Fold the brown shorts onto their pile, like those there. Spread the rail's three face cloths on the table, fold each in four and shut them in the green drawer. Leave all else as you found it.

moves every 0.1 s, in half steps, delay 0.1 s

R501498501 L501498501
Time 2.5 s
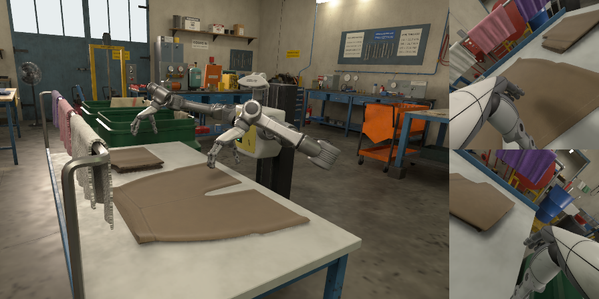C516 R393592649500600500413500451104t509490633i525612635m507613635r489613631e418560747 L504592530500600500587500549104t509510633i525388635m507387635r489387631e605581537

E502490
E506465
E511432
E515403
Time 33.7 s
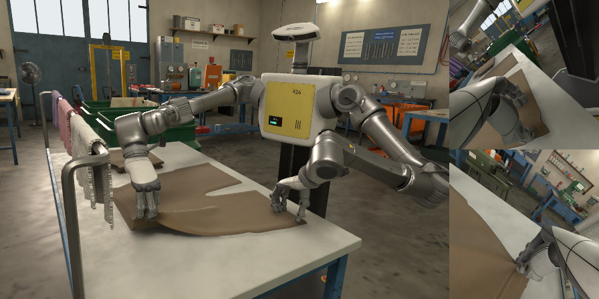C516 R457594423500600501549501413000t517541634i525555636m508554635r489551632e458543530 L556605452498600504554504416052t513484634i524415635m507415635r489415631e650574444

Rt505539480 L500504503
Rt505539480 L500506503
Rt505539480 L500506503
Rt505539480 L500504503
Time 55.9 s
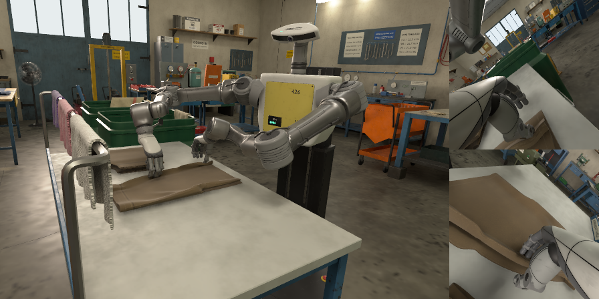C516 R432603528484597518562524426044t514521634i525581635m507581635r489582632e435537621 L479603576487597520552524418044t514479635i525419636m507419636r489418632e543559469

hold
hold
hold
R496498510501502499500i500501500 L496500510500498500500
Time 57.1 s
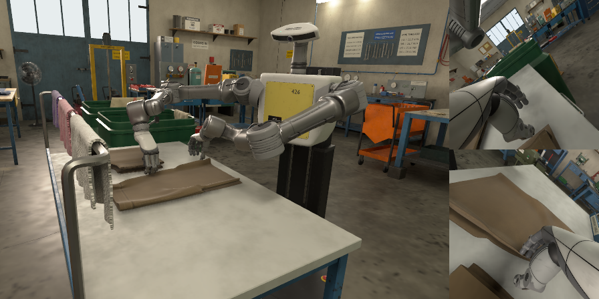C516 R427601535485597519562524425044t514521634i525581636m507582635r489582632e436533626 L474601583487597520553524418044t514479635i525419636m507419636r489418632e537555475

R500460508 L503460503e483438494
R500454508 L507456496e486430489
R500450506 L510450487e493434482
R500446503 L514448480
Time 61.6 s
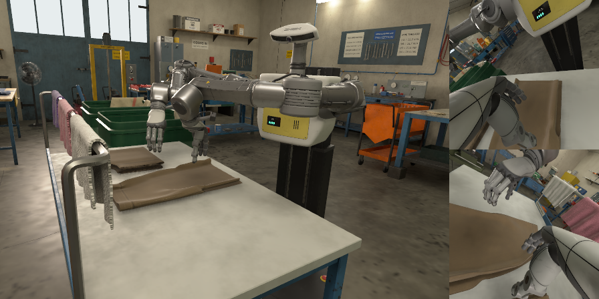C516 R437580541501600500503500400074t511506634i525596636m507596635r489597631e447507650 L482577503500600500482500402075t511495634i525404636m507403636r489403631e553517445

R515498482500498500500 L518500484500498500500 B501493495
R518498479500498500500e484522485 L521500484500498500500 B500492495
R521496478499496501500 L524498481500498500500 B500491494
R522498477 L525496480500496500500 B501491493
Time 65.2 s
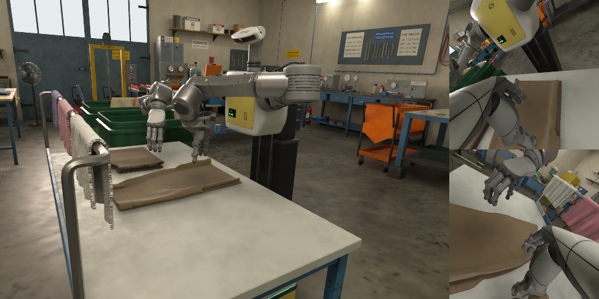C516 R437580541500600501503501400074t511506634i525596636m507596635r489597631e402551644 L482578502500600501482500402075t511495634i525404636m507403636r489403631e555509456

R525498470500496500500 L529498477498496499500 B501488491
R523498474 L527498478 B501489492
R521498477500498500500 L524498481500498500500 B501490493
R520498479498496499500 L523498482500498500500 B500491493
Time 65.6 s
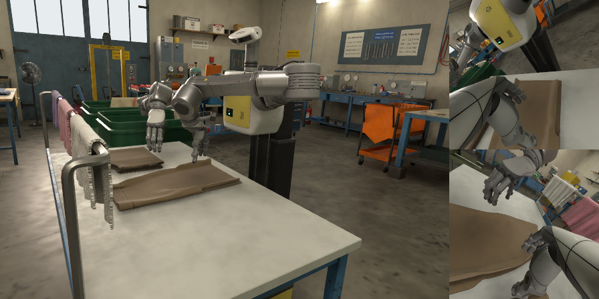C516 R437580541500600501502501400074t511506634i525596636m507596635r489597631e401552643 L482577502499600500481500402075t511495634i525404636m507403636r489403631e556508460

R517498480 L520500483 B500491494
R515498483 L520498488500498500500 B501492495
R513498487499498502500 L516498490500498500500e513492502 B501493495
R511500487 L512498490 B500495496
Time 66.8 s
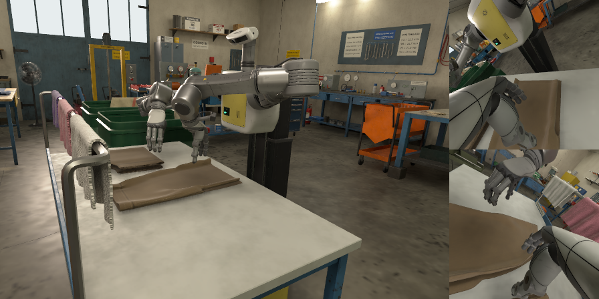C516 R437580541500600500503500400074t511506634i525596636m507596635r489597631e400553644 L482578502500600500481500402075t511495634i525404636m507403636r489403631e556506464

R501498503500502500500 L501498503500502500500
R509502500500512500500 L498502499500508500500
R518504495500522500500 L495508496500516500500
R521508493497526501500 L494512495500522500500
R521510493497528501500 L492514494500524500500
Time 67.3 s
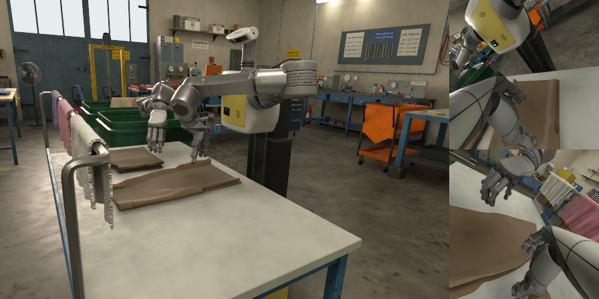C516 R439581540500600500495500400074t511506634i525596636m507596635r489597631e401554641 L481579502500600500476500403075t511495634i525404636m507403636r489403631e554507464

R521512493500530500500 L491516496500526500500
R524514492500532500500 L492520494498526499500
R524516492499532502500 L493522492498528499500
R523516493499534502500 L493524492501530498500
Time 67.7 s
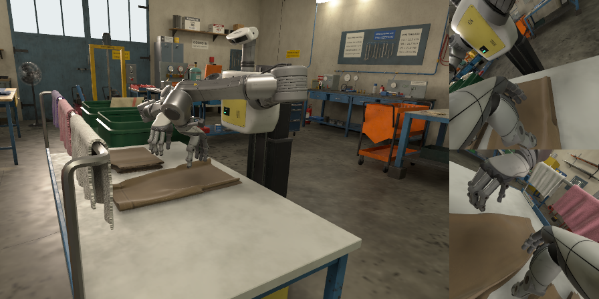C516 R444584537500600499470499405074t511506634i525596636m507596635r489597631e406561633 L479583500500600500456500410075t511495634i525404636m507403636r489403631e546512463

R520520494499534502500 L492526494500530500500
R518522495499534502500 L492528494498530499500
R518524495500534500500 L494528495498530499500e463518502
R515526496500532500500 L493528497500528500500e465516503
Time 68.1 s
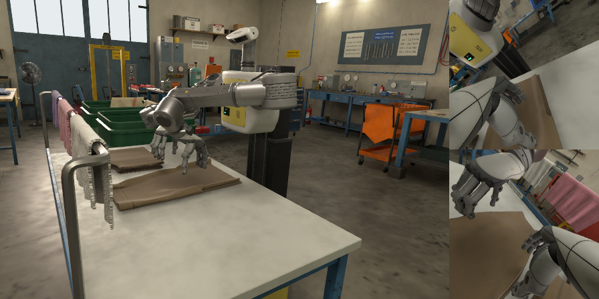C516 R448588536499600499447499415074t511506634i525596636m507596635r489597631e412567625 L477589498501600501437501422075t511495634i525404636m507403636r489403631e538516463

R513526495499532502500 L495528497500528500500
R512528497499532502500 L496530498498526499500
R510528498499532502500e526520475 L498528499498524499500
R509528500500530500500e513504477 L498526499500522500500
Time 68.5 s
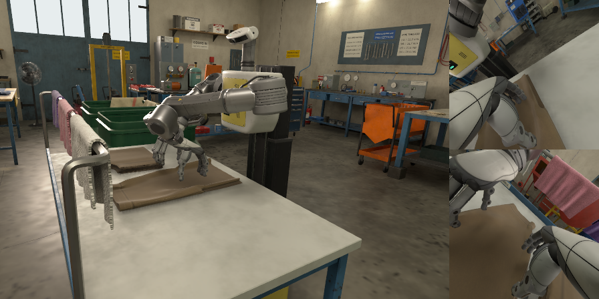C516 R450594535499600499429498430074t511506634i525596636m507596635r489597631e418572620 L476596496501600501423502436075t511495634i525404636m507403636r489403631e533520464

R506528501500528500500e507492477 L499524502500518500500
R504528502501524503500e503486479 L499524502500512500500
R504526502499514502500e499486488 L499520502
R502522501500506500500e495488497 L501516503497502501500
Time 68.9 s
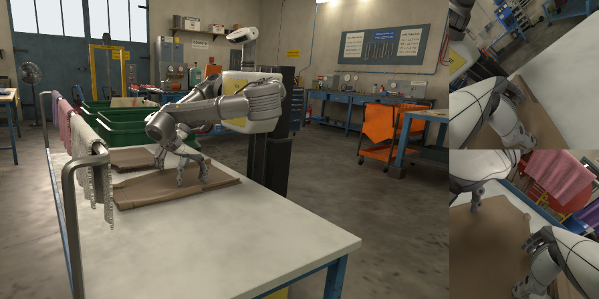C516 R451601534498600499417498444074t511506634i525596636m507596635r489597631e419570616 L476601496502600502416502445075t511495634i525404636m507403636r489403631e530524465

Re496492500 L501508503i500499500r500501500
R501504503 Lt500495500i500502500m500502500r500505500
L501498503t500490500i499505500m500503499
Lt500488500i499506500m500504499
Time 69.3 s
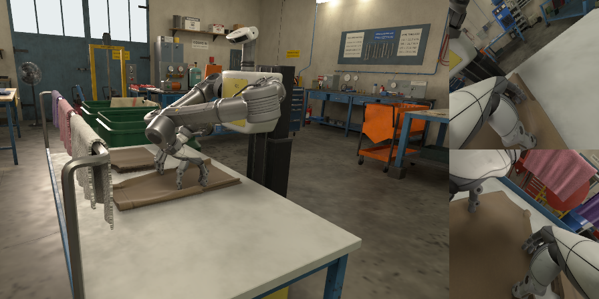C516 R451603534498600499416498446074t511506634i525596636m507596635r489597631e418570616 L476603496502600500416502445072t512492634i525404636m507404636r489406631e530524465

Lt500492500i500505500m500504500r500504500
Lt500496499i500504499m500505500r500506500
R500498504 L500498504t500499499i500504499m500505500r500507500
R499498506 L499496506i500503500m500505500r500507500
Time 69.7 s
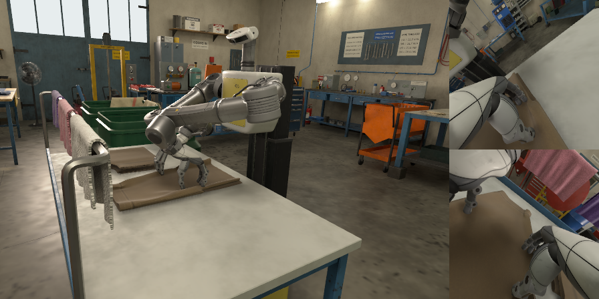C516 R451603534498600499416498446074t511506634i525596636m507596635r489597631e418570616 L476603496501600500416501445056t513483634i524411635m507410635r489412631e530524465

hold
Li500501500m500503500r500504500
Lt499506500i500497500m500497500r500493500
Lt498509500i500493500m500492500r500489500
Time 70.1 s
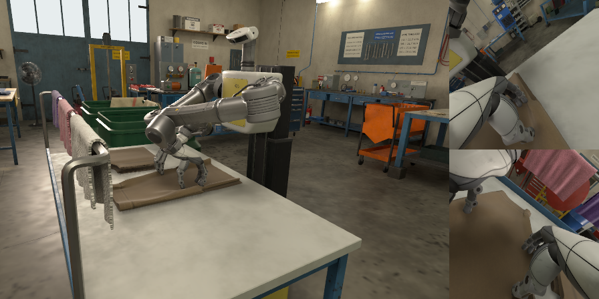C516 R451603535498600499416498446074t511506634i525596636m507596635r489597631e418570617 L476603497501600500416501445053t513483633i524413635m507414635r489418631e530524465

Lt498511500i500491500m500490500r500487500
hold
L499500502
R501502503 L501502503
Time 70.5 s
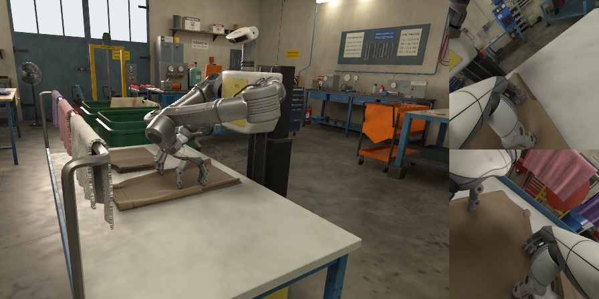C516 R451603535498600499416498446074t511506634i525596636m507596635r489597631e418570617 L476603496501600500416501445073t511494633i524405635m507404635r489404631e529524465

R499506502 L501504503
R499508502 L501504503
R501506503 L501506503
R501506503 L501506503
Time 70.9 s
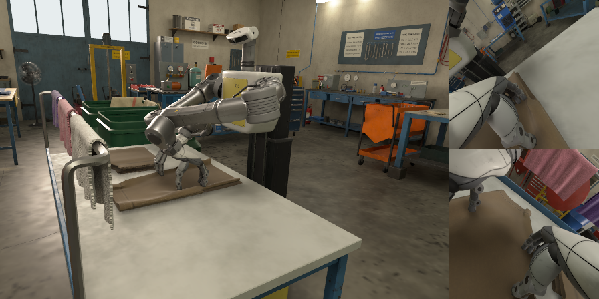C516 R451605534498600499416498445074t511506634i525596636m507596635r489597631e418570617 L476604496501600500416501445074t511495633i524404635m507404635r489404631e529525465

R501506503t500501500i500501500m500499500r500498500 L501506503
R501508503t500506500i500498500m500498500r500495500 L501506503
R501508503t500510500i500496500m500497500 L501506503i501500500
Rt500510500m500497500
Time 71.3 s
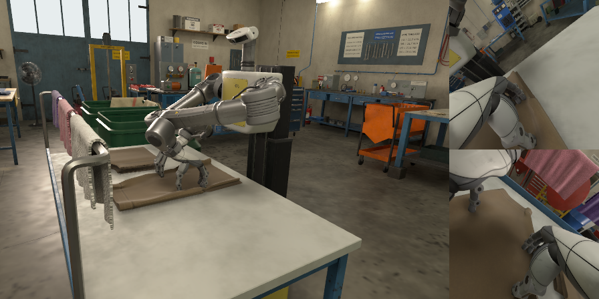C516 R451606535498600499416498446073t511507634i525596636m507596635r489594631e418571617 L476606497502600501416502445075t511495633i524403635m507404635r489404631e529526465

Rt500508500m500497500r500497500 L500504500
Rt500504500m500497500r500496500 L500504500t500499501
Rt500503500i500498500 L499504502500500500500t500497500i500503500m500502500r500502500
Rt500502500r500497500 Lt500493500i500504500r500505500
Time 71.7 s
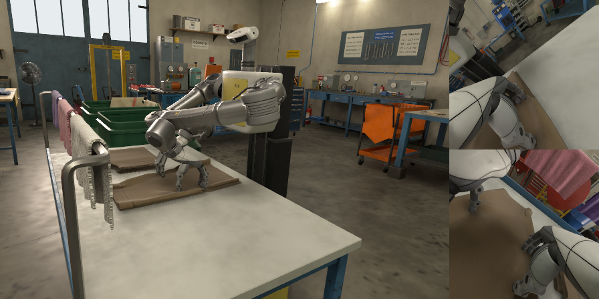C516 R451606535499600499416498445067t512510634i525593636m507593635r489590631e418571617 L476606497501600501416501445075t511495634i525403635m507404635r489404631e529526465

Ri500499500 Lt501487500i500507500m500503500r500506500
Rt500501500r500498500 L502506501t501481499i499511500m500505500
Rt500504500i500498500m500498500 Lt501477498i499513500m500507500r500504500
Rt500511500i500495500m500496500 L502504501t501481498i499511500m500507500r500504500
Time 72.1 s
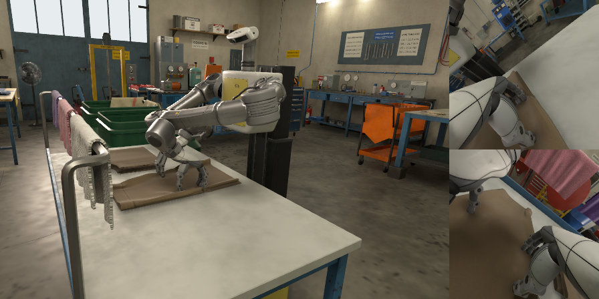C516 R451606535499600499416498445067t512510634i525593636m507593635r489588631e418571617 L476606497501600501416501445060t513485634i524410635m507408635r489410631e529526465

Rt501517499i499492500m500494500 Lt500490499i500508500m500506500r500507500
R499508502t501515499r500498500 Lt499497500i500506500m500505500r500508500
Rt501514498i499492499m500493499r500496500 L501504503t499500501
R499506502t500508499i500493499m500494500r500494500 Lt499504501i501500500m500500501r500501500
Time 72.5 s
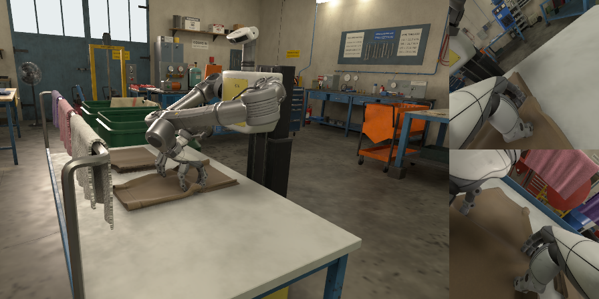C516 R451606534499600499416498445051t514521634i525587636m507588635r489587631e418571617 L476606497502600501416502445041t515474633i524417635m507416634r489418631e529527465

Rt500503500i500495499r500494500 Lt498510501i501496500m500497501r500494500
Rt499500500m500496500r500494500 Lt498512501i501494500m500495501r500492500
Rm500497500r500495500 Lt498513500i500494500m500495500
Rt499499500 Lt498512500i500494500m500495500
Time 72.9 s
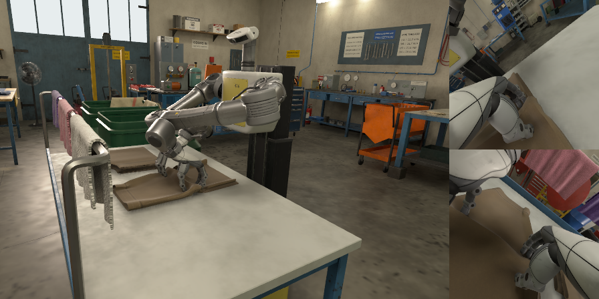C516 R451606534498600499416498445042t514524633i525582635m507582635r489580631e418571617 L476606497501600501416502445050t514480634i525414635m507414635r489413631e529526465

R501506503t499498501 Lt498510500
Ri500500501 Lt499508500m500497501
Lt500500501i500502501m500501501r500502500
Rt499496501i500501501m500501501r500502500 Lt501492500i500503500r500505500
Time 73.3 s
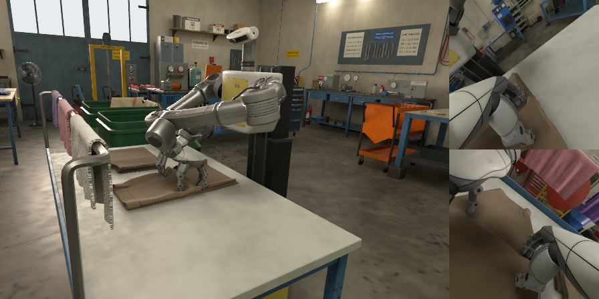C516 R451606534498600499416498446042t514524634i525582635m507581635r489578631e418571617 L476606497501600501416501445062t512489634i525411635m507411635r489411631e529526465

Rt499493500i500503500m500504500r500507500 L500506500t501482499i500508500m500504500
Rt499492500i500504500m500505500r500509500 Lt502473496i499513498m500506499
Rt499492500i500504500m500505500r500508500 Lt502475495i499514498m500507498r500503500
Rt499493501i500503500r499506500 L501504503t500487498m500506500r500505500
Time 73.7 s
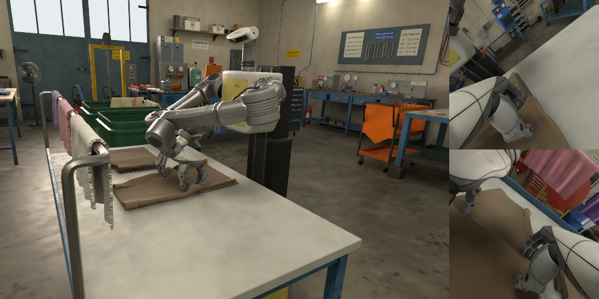C516 R451606534498600499416498446050t513519633i525585635m507586635r489585631e418571617 L476606497501600501416502445032t516468632i524421634m507417634r489416631e529527465

Rt499494501i500503500m500502501r499504500 Lt499498500i500505500m500504501r500507500
Rt499494501 L502504501t498504502r500507500
Rr500502501 Lt498505502i501501501m500502501r500506500
Rt499495500 L500506500
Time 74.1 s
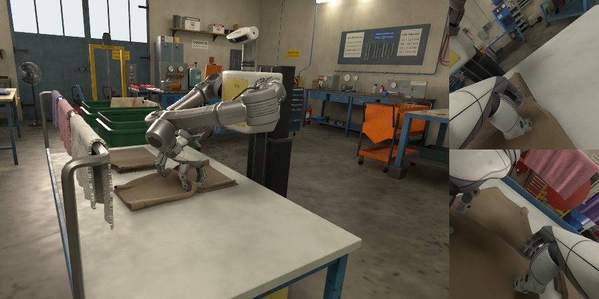C516 R451606534499600499416498445055t513516634i525587635m507587635r488588631e418571617 L476606497502600501416502445028t516467633i524425634m507421634r489424631e529527465

Lt499504501r499503500
Lm500501501r499502500
Rt500501500i500498500m500498500r500498500 Lt499504501
Rt500507500i500496500r500494500 Lt499507501i500497501m500499501r500497500
Rt501520497i499489499m500494499r500493500 Lt498511501i500494500m500496500r500492500
